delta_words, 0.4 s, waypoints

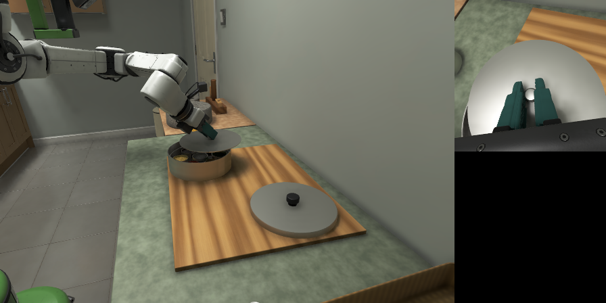R -60 300 799, 52 71 48, 68 -1 -73, 16. Base. Camera 429, -1 41 91, 100 2 0

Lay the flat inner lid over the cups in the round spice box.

R left 37 down 20 away 2 cw 1 close 8 B500500500
